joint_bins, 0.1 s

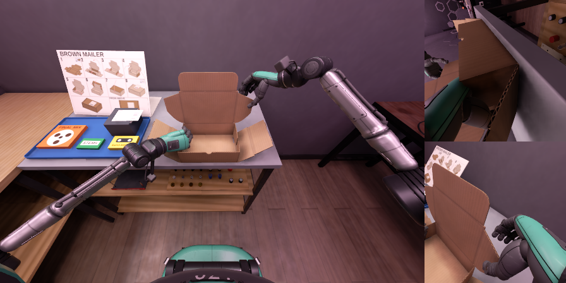R joints 58 42 -37 94 73 -60 14, 607 -126 991, 4 43 -90, 90 38 22, 50, tips 15 14 124, 21 79 126, 4 80 125, -13 80 122, -27 82 109. L joints 22 47 -37 112 42 -23 -70, 553 121 842, 89 1 -45, -1 100 1, 0, tips 15 -37 124, 21 -50 124, 4 -51 124, -13 -51 122, -28 -50 110. Torso joints 235. Base. Head 0 41. Camera 141 0 1284, 66 0 -75, 0 -100 0

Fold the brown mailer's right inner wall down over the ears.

132 124 128 119 139 122 106 133 128 128 128 128 128 128 128 128 128 128 128 128 128 128 128 128 128 128 128 128 128 128 0 128 128 128 128 128 128 128 128 128 128 128 128 128 128 128 128 128 128 128 128 128
